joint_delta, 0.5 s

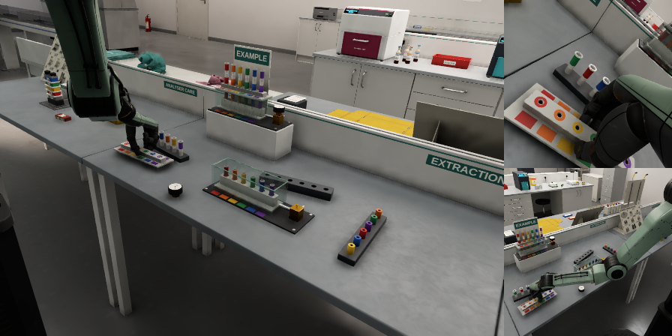R joints -65 24 56 -32 -59 61, 418 535 41, 0 0 -100, 96 27 0, 24, tips 20 36 148, 30 79 149, 8 79 149, -13 49 72. Torso joints 824. Base. Camera -93 -591 587, 61 65 -45, 75 -66 5

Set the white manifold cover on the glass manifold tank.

R540422705546407395485t501515496i499492498m500494497r500502495 B500500500
